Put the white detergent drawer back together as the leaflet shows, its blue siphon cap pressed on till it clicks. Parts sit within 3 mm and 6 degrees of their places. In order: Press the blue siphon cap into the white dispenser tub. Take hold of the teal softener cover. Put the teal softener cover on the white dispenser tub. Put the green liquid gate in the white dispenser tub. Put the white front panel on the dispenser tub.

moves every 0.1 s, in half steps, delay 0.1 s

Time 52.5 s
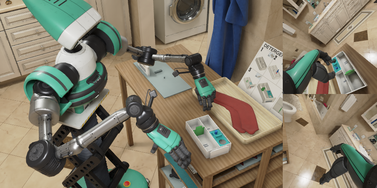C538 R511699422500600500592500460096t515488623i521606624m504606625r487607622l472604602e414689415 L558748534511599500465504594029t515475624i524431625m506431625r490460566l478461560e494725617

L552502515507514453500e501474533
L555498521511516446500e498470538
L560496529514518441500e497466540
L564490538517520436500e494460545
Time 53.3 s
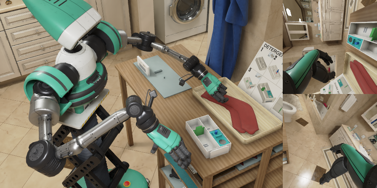C538 R511699422500600500592500460096t515488623i521606624m504606625r487607622l472604602e414689415 L584744546579561505493501600029t515475624i524431625m506431625r490460566l478461560e493710633

L532478591535534434500e470438554
L510484592539542439500
L488494595542548446500
L467506602544552454500
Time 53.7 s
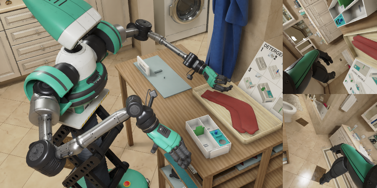C538 R511699422500600500592500460096t515488623i521606624m504606625r487607622l472604602e414688415 L591739564598520493512476596029t515475624i524431625m506431625r490460566l478461560e487698644

L449518616547552465500
L434530638549552480500
L419540663551548496500
L401548685553542517500
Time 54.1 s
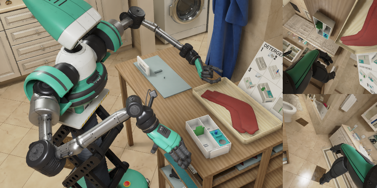C538 R511699422500600500592500460096t515488623i521606624m504606625r487607622l472604602e414688415 L582741586592502460534443575029t515475624i524431625m506431625r490460566l478461560e478683652

L377556699551532540500
L351556702548520559500e452432511
L331548697545508573500e455440506
L318532687542496581500e455446501
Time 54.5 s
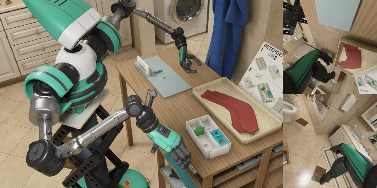C538 R511699422500600500592500460096t515488623i521606624m504606625r487607622l472604602e414688415 L556753624575538446563434541029t515475624i524431625m506431625r490460566l478461560e467669656

L312514674541486583500e462452498
L318492657542480581500e465458496
L332474637540476573500e471462494
L350462615536476564500e476466493
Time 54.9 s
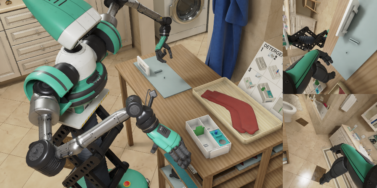C538 R511699422500600500592500460096t515488623i521606624m504606625r487607622l472604602e414689415 L518758661543585468589467531029t515475624i524431625m506431625r490460566l478461560e458659656

L373456592533478554500e482470491
L398458569527482544500e488478493
L426466549522486534500e491486495
L455476529513490522500e495492497
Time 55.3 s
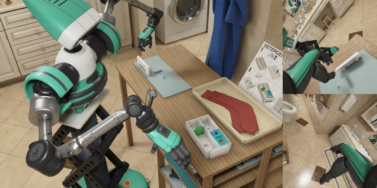C538 R511699422500600500592500460096t515488623i521606624m504606625r487607622l472604602e414689415 L489749682510599493592494540029t515475624i524431625m506431625r490460566l478461560e453652655

L481488512507494511500
hold
L501502498
hold
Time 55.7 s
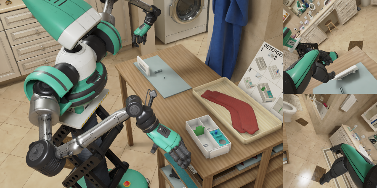C538 R511699422500600500592500460096t515488623i521606624m504606625r487607622l472604602e414689415 L483746687500600500590500544029t515475624i524431625m506431625r490460566l478461560e453651654

L500500500
L500504500
L500520500
L500538500
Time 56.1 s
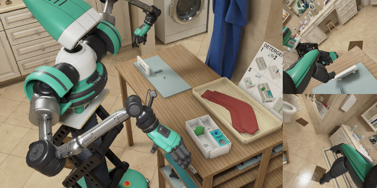C538 R511699422500600500592500460096t515488623i521606624m504606625r487607622l472604602e414689415 L483746687500600500590500544029t515475624i524431625m506431625r490460566l478461560e453651654

L502558501
L503574499
L503582499
L500578500
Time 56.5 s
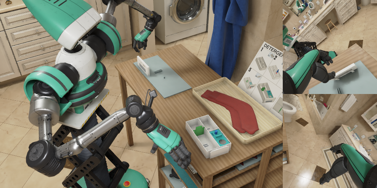C538 R511699422500600500592500460096t515488623i521606624m504606625r487607622l472604602e414689415 L483757687500600500590500544029t515475624i524431625m506431625r490460566l478461560e457657656

L500560500
L500542500
L500524500
L500512500
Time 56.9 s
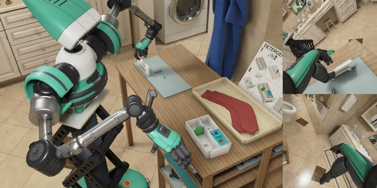C538 R511699422500600500592500460096t515488623i521606624m504606625r487607622l472604602e414689415 L483770687500600500590500544029t515475624i524431625m506431625r490460566l478461560e462665657

L500504500
hold
hold
hold
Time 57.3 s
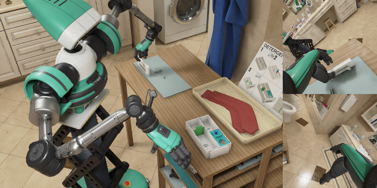C538 R511699422500600500592500460096t515488623i521606624m504606625r487607622l472604602e414689415 L483772687500600500590500544029t515475624i524431625m506431625r490460566l478461560e463666657

hold
L501514498500502500500
L503528499501504498500t500498500i500502500m500502500
L503534499t501495500l501500499
L502528501t500498500l501500500
L500520500t500496500i500505500m500504500
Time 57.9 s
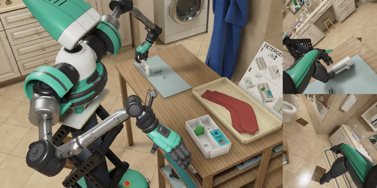C538 R511699422500600500592500460096t515488623i521606624m504606625r487607622l472604602e414689415 L483777687500600500591500542026t515474624i524433625m506433625r490460566l478461560e464668657

L498512499t500496500m500504500
Li500505500m500504500
L500500500t500496500i500505500m500504500
Lt500496500i500505500m500504500
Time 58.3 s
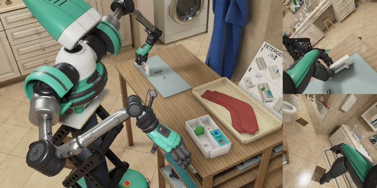C538 R511699422500600500592500460096t515488623i521606624m504606625r487607622l472604602e414689415 L483780686500600500591499542017t515469624i524437625m506437625r490460566l479461560e465670657

Li500505500m500504500
Lt500496500i500505500m500505500
Lt500501500i500500499m500505500
Lt500498499i500502499m500501500
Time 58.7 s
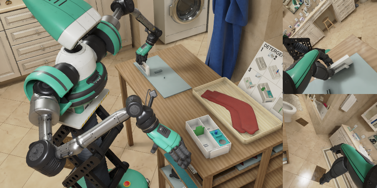C538 R511699422500600500592500460096t515488623i521606624m504606625r487607622l472604602e414689415 L483780686501600500591499542011t515467625i524442626m506441625r490460566l479461560e465670657

Lt501490497i499505498m500502498r500500499l500500499
Lt501481494i498509498m500505497r500500497l500500497
L500482500t502478493i498511497m499508496l501500497
L500452500i498511496r500500497
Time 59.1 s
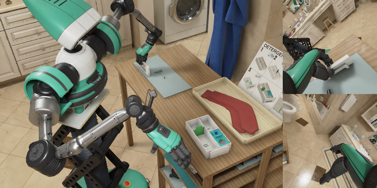C538 R511699422500600500592500460096t515488623i521606624m504606625r487607622l472604602e414689415 L483780686501600500591499542009t515466624i524442625m506442625r490460565l479461559e465670657

L500426496i498511496m499509496r500500497l501499497e467454501
L505414484500498500500e461450500
L516430461499492502500r500500497
L531460432499486502500r500499497l500500498
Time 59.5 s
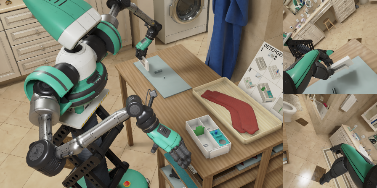C538 R511699422500600500592500460096t515488623i521606624m504606625r487607622l472604602e414689415 L484767685501600501591499542008t514465624i524443626m506442625r490460561l479460555e460662657

L544486407497480501500
L551496400498478499500r500499497l500500498
L549498399498478499500
L547500398497480501500
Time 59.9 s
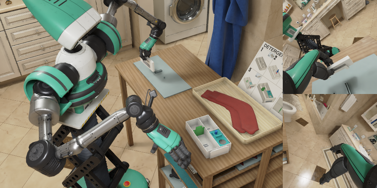C538 R511699422500600500592500460096t515488623i521606624m504606625r487607622l472604602e414689415 L492762669500600501585499553008t514465624i524443626m506442625r490459558l479460553e458658656

L547498398497480501500r500499499l500499499
L549498399498478499500
L548498400500478500500
L548500400498478499500t504480493i498511496r499499499l500499499
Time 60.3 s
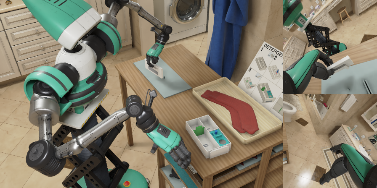C538 R511699422500600500592500460096t515488623i521606624m504606625r487607622l472604602e414689415 L501762649500600500576500565008t514465624i524443626m506442625r490458557l478459552e461660656

L547500398497480501500
L549498399498480499500e522534502
L548498400498480499500
L548498400498478499500
